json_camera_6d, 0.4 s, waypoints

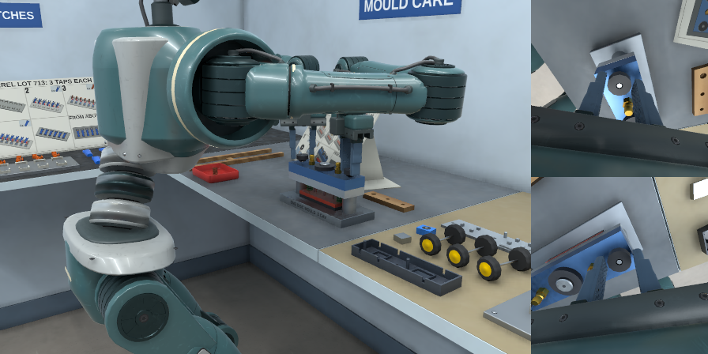R 187 -20 1097, 1 97 26, 31 24 -92, 35. L 92 -58 1243, 1 96 27, 100 -1 0, 35. Base. Camera 1178, -2 -96 -27
{"right": {"position": [0.187, -0.020, 1.097], "rotation": [0.951, -0.094, 0.296, 0.310, 0.243, -0.919], "gripper": 0.035}, "left": {"position": [0.092, -0.058, 1.243], "rotation": [-0.003, -0.266, 0.964, 1.000, -0.011, 0.000], "gripper": 0.035}, "base": [0.000, 0.000, 0.000]}

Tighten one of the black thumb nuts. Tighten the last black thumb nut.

{"right": {"position": [0.187, -0.020, 1.097], "rotation": [0.865, -0.143, 0.481, 0.502, 0.217, -0.837], "gripper": 0.000}, "left": {"position": [0.092, -0.058, 1.243], "rotation": [-0.212, -0.258, 0.943, 0.977, -0.066, 0.201], "gripper": 0.000}, "base": [0.000, 0.000, 0.000]}
